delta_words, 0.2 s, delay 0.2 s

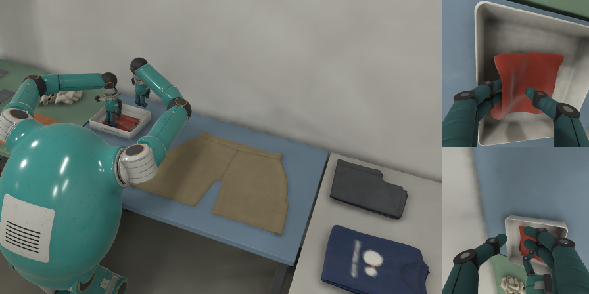R -239 1119 1809, 4 91 41, -27 41 -87, 27, tips 0 -22 145, 12 21 146, -12 21 146. L -376 1249 1814, 6 98 17, 28 -18 94, 32, tips 0 25 145, 12 -24 147, -12 -24 146. Base. Camera 2093, 5 60 80, 100 -9 0

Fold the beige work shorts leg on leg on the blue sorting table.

R open 1t500499500i500500500m500500500 L up 3 away 4 open 1t500501500i500499500m500499500
